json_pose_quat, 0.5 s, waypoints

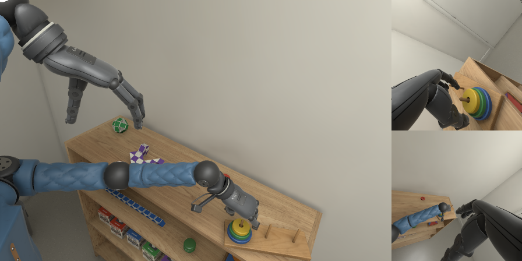R 409 68 483, 3 0 -100, 100 0 3, 96, tips 17 -13 122, 29 106 123, 6 107 125, -18 107 121. L 771 88 88, 32 26 -91, -76 65 -8, 41, tips 17 -7 124, 27 -85 125, 6 -44 74, -13 -40 66. Camera 482 -347 724, 20 81 -55, 98 -19 8
{"right": {"position": [0.409, 0.068, 0.483], "rotation": [0.008, 0.707, 0.707, 0.010], "gripper": 0.096, "thumb": [0.017, -0.013, 0.122], "index": [0.029, 0.106, 0.123], "middle": [0.006, 0.107, 0.125], "ring": [-0.018, 0.107, 0.121]}, "left": {"position": [0.771, 0.088, 0.088], "rotation": [0.203, -0.415, 0.885, 0.049], "gripper": 0.041, "thumb": [0.017, -0.007, 0.124], "index": [0.027, -0.085, 0.125], "middle": [0.006, -0.044, 0.074], "ring": [-0.013, -0.040, 0.066]}}

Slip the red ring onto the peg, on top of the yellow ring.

{"right": {"rotation": [0.009, 0.707, 0.707, 0.010]}, "left": {"position": [0.784, 0.200, 0.089], "rotation": [0.239, -0.419, 0.874, 0.061], "index": [0.028, -0.085, 0.125], "middle": [0.006, -0.044, 0.075]}}
